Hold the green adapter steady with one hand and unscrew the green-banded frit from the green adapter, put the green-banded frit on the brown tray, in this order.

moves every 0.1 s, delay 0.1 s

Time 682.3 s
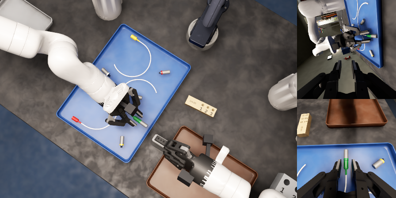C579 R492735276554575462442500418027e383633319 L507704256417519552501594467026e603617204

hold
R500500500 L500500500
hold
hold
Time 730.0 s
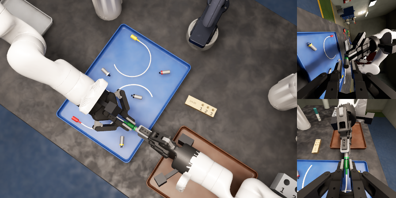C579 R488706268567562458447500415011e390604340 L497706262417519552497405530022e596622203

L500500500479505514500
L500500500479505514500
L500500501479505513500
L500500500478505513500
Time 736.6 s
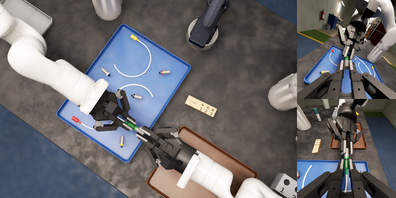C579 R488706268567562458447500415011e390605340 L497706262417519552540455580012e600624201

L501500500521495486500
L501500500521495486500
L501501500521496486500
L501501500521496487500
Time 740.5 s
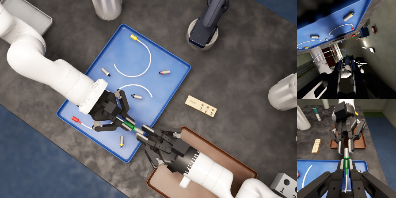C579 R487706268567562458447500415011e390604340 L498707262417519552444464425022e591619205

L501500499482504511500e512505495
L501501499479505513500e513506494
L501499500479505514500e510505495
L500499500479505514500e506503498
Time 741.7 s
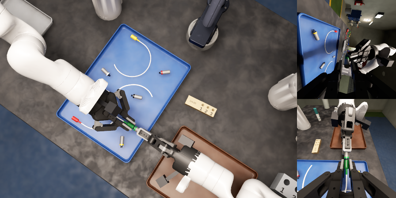C579 R488706268567562458447500415011e390604340 L498706262417519552478403500022e598623202

L500500500479505513500e507504497
L500500500479505513500
L500500500479505514500
L500500500479505514500
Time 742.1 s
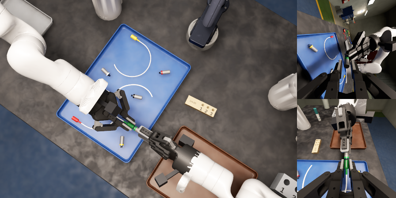C579 R488706268567562458447500415011e390604340 L498706262417519553499406534022e601624201

L499500500478505513500
L500500500479505513500
L500500500479505514500
L500500500479505514500
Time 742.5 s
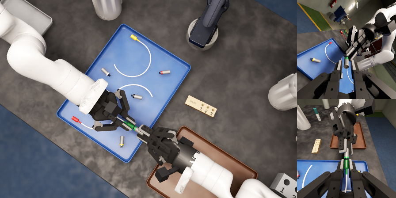C579 R488706268567562458447500415011e390604340 L497706262417519553521424561022e602625200

L500499501479505513500
L500500500479505513500
L500500500479505514500
L500500500479504514500e508507496
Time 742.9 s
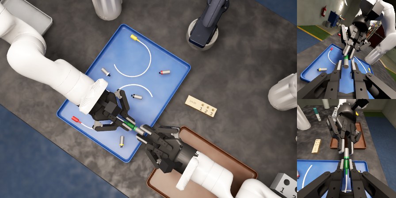C579 R488706268567562458447500415011e390604340 L497706262417519553540454579022e604627199

L500500500479504514500e508506497
L500500500479505513500e506505498
L499500500479505513500
L499500500478505514500
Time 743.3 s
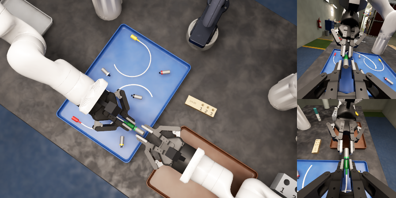C579 R488706268567562458447500415011e390604340 L497706262417519553552491585022e607629198

L500500500478505514500
L500500500479505513500
L500500500479505513500
L500500500479505514500
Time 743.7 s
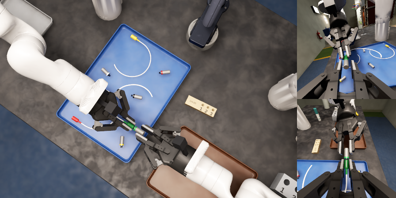C579 R488706268567562458447500415011e390604340 L497706262417519553556531577022e609631197

L500500500479505514500
L500500500479505513500
L500500500479504513500e510509497
L500500500479505514500e511512496
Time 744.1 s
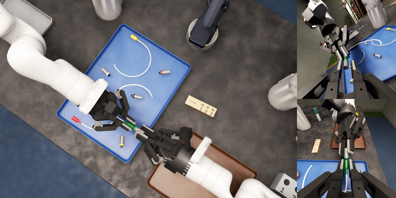C579 R488706268567562458447500415011e390604340 L497706262417520553551564557022e611633196

L500500501479505514500e509510497
L500499499479505514500e508509497
L500499500479505514500e508509497
L500500499479505513500e508510498
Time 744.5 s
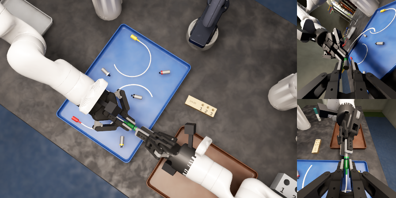C579 R488706268567562458447500415011e390604340 L497706262417519553538588528022e616638195

L500500501479505513500e508511497
L500501500479504514500e509512497
L500500501479505514500e508512498
L500499500479505514500
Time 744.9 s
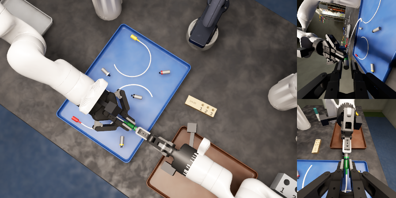C579 R488706268567562458447500415011e390604340 L497707262417519552517598490022e620644193

L500500499480505512500
L500500500488503507500
hold
hold
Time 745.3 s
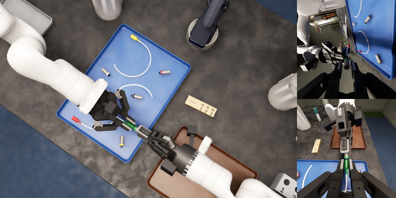C579 R488706268567562458447500415011e390604340 L497706262417520552502594467022e622646193

hold
L500500500500500500478
hold
hold
hold
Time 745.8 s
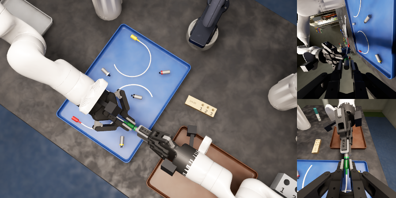C579 R488706268567562458447500415011e390604340 L497706262417520552501594467012e622647193

hold
hold
L500500500505499497500
L500500500514497492500
L500500500520495488500
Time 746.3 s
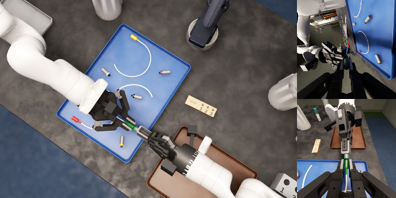C579 R488706268567562458447500415011e390604340 L497706262417520553503595470012e622646193

L500500500521495486500
L500500500521495486500
L500500500521495486500
L500500500521495486500
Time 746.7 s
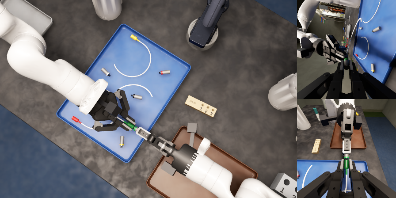C579 R488706268567562458447500415011e390604340 L497706262417519552523597502012e619642194

L500500500521495486500
L501500500521495486500
L501500500521495486500
L500500500521495486500
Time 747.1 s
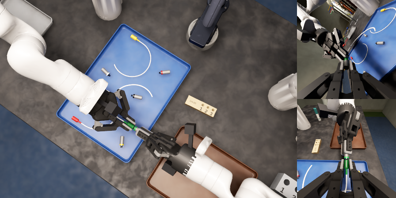C579 R488706268567562458447500415011e390604340 L497706262417519552541584535012e615637195

L500500500521496486500
L500500500521496486500
L501500500521495486500
L501501500521495486500
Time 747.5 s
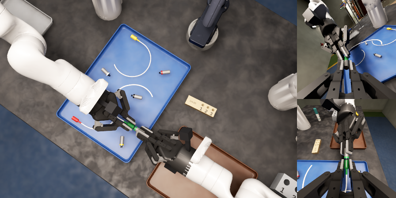C579 R488706268567562458447500415011e390604340 L497706262417519553553557563012e611633196

L501501500521495486500
L500500500521496486500
L501500500521496486500
L501500500521496486500
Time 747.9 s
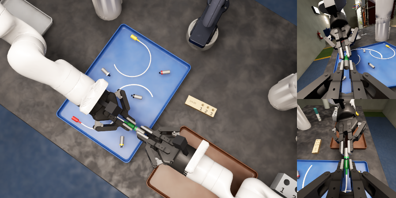C579 R488706268567562458447500415011e390604340 L497706262417519552555522580012e608631197

L501501500521495486500
L501501500520495486500
L501500500521496486500e497496502
L501500500521496486500
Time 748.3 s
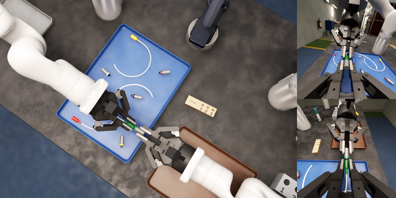C579 R488706268567562458447500415011e390605340 L497706262417519552549483585012e605628198

L501501500521495486500
L501501500521495486500
L501500500521496486500
L501500500521496486500
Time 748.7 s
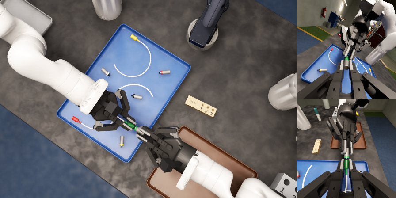C579 R488706268567562458447500415011e390605340 L497706262417519552536447577012e604627199

L501500500521495486500
L501501500521495486500
L501501500521495487500
L501500500521496487500
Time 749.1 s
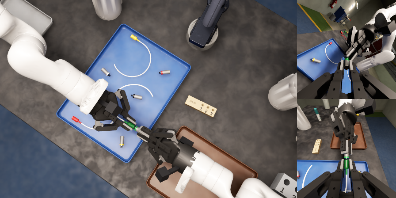C579 R488706268567561458447500415011e390605340 L497706262417520552516419556012e601624200

L501500500521496486500
L501500500521495486500
L501500500521495486500
L501500499521496486500e499499500
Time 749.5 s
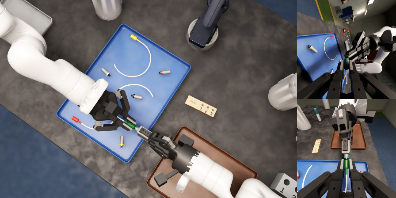C579 R488706268567561458447500415011e390605340 L497706262417519552495404527012e599623201

L501500500521496487500
L502500500522495487500
L502500500522495486500
L501500500521495486500
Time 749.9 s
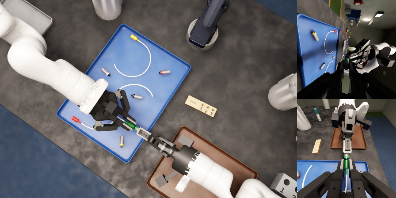C579 R488706268567561458447500415011e390605340 L497706262417519552474404493012e598623202

L501500500521495486500
L501500499521495486500
L501500499521495487500
L501500499521495487500
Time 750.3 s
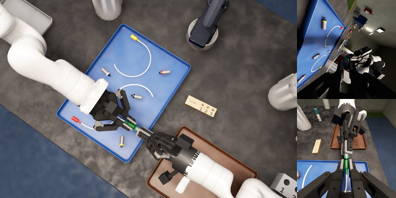C579 R488706268567561458447500415011e389605340 L497706262417519552455422457012e596621203

L502500500521495486500
L502500500521495486500
L501500499521495486500
L501500499516497490500
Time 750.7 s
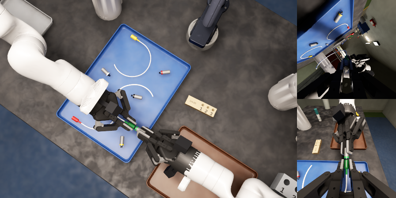C579 R488706268567561458447500415011e389605340 L498706262417519552447447434012e595620203

L501500499508499495500
hold
hold
L500500500500500500500
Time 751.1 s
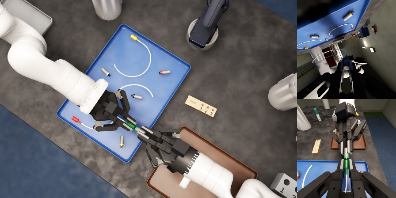C579 R488706268567561458447500415011e389605340 L497706262417519553444464425012e594620204

hold
hold
hold
L500500500500500500500
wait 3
L501500500500500500510
hold
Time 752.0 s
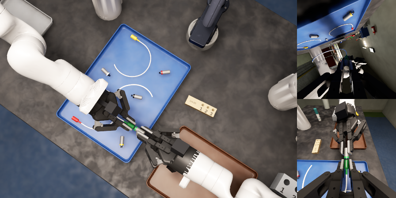C579 R488706268567561458447500415011e390605340 L497706262417519552445464425012e593620204

hold
hold
hold
L500499500493502504500e506502498
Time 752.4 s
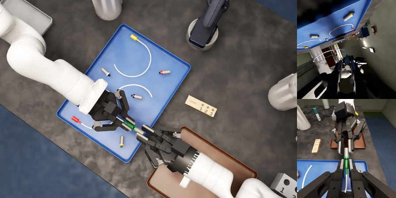C579 R487706268567562458447500415011e390604340 L497707262417519552445465425022e594620204

L501499500485504509500e510503496
L502500499481505512500e512506495
L501500500479505514500e511507495
L500500499479505514500e508505496
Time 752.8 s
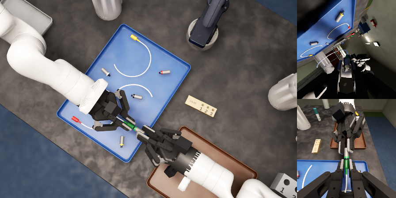C579 R488706268567562458447500415011e390604340 L498706261417519552447441439022e597622202

L500500501479505513500
L500500499479505513500
L500500501479505514500
L499500500479505514500
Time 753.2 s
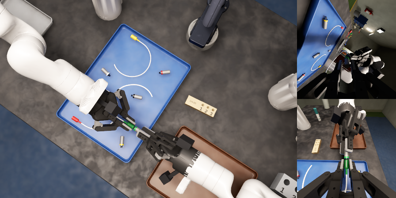C579 R488706268567562458447500415011e390604340 L498706262417519552461413471022e600624201

L500500501479505513500
L500500500479505513500
L500500500479505514500e506504497
L499500500479505514500e507505497
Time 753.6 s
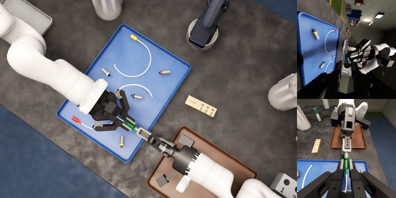C579 R488706268567562458447500415011e390604340 L498706262417519553477403500022e601624200

L500500500479505513500e506504498
L500499500479505514500
L500500500479505514500
L500501500478505513500
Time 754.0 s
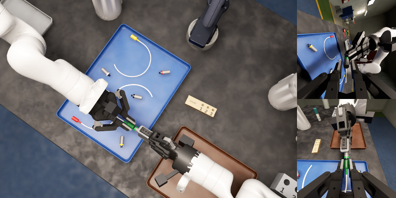C579 R488706268567562458447500415011e390604340 L498706262417519553500405533022e604627199

L500500500479505513500
L500499500479505514500
L500500500479504514500
L500500500479505513500
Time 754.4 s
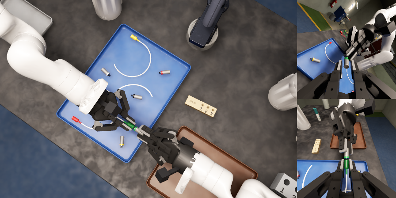C579 R488706268567562458447500415011e390604340 L497706262417519553521424561022e606628198

L500500501479505513500
L499500500478505514500e508506497
L500500501479505514500
L500500499479505513500
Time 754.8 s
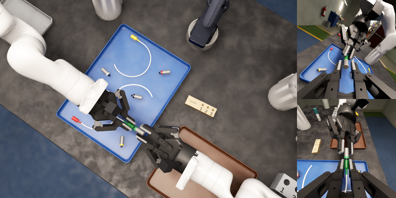C579 R488706268567562458447500415011e390604340 L497706262417519553540454579022e608631197

L500500500479505513500
L500500500479505514500
L500500500479505514500
L500500500479504513500
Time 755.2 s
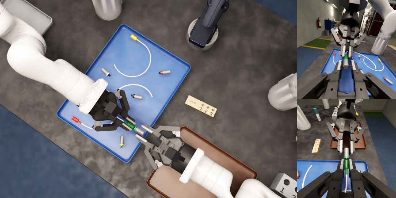C579 R488706268567562458447500415011e390604340 L497707262417519553552491585022e611633196

L500500500479504513500
L500500500479505514500e509510497
L500500500479505514500e509510497
L500500500479505513500e509509497
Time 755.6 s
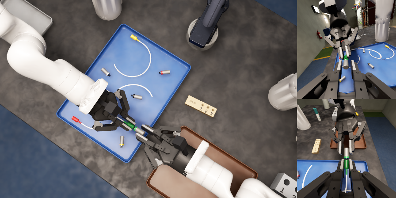C579 R488706268567562458447500415011e390604340 L497707262417519552556530577022e614636195

L500499501479505513500e509509497
L500500500479505514500
L500500500479505514500
L500500499479505514500
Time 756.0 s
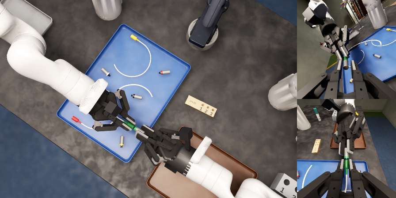C579 R488706268567562458447500415011e390604340 L497707262417519553551564558022e618641194

L500500500479505513500
L499500500479505513500
L500500500479505514500
L500500499479504514500
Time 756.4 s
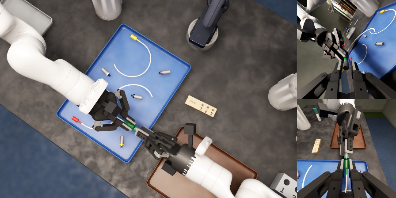C579 R488706268567562458447500415011e390604340 L497706262417519553537590524022e623647193

L500500500479504514500
L500499501479505513500
L500500500479505513500
L500500500479505514500
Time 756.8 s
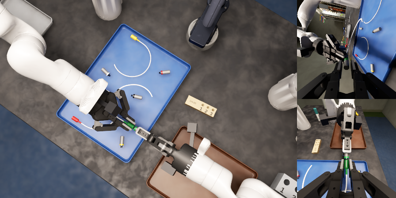C579 R488706268567562458447500415011e390604340 L497706262417519552520598495022e626652192

L500500500479505514500
L500500500483504511500
L499500500492502505500
hold
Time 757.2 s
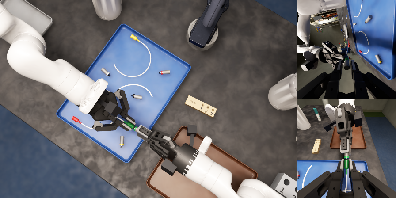C579 R488706268567562458447500415011e390604340 L497706262417519552501595467022e629658192

L500500501500500500500
hold
hold
L500500500500500500478
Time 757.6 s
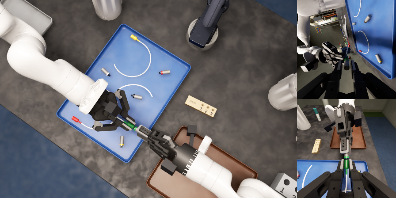C579 R488706268567562458447500415011e390604340 L497706262417519552501594467022e629658192

L500500500
hold
hold
hold
hold
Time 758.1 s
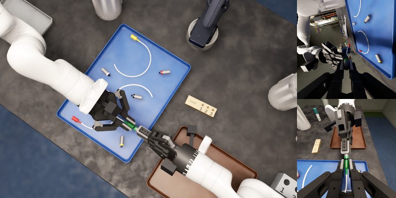C579 R488706268567562458447500415011e390604340 L497706262417519552501594467012e629658192

L500500500504499497500
L500500500513497492500
L500500500520496488500
L500500500521495486500
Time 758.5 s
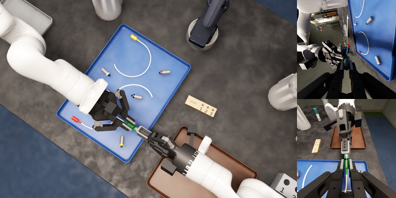C579 R488706268567562458447500415011e390604340 L497706262417519552507597476012e628657192

L500499500521495486500
L500500500521495486500
L500500500521495486500
L501500500521495486500
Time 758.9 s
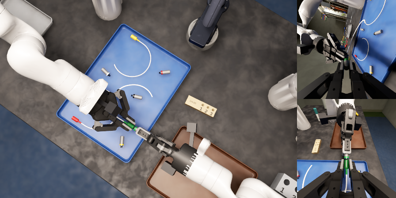C579 R488706268567562458447500415011e390604340 L497706262417519552528596510012e625651192

L501500500521495486500
L500500500521496486500
L500500500521496486500
L501500500521495486500
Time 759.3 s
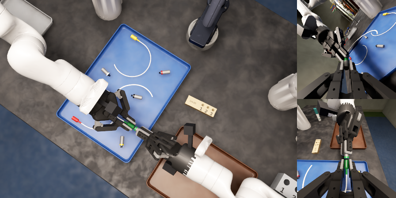C579 R488706268567562458447500415011e390604340 L497706262417519552544579542012e621645193

L501500500521495486500
L501501500521496486500
L500500500521496486500
L500500500521495486500
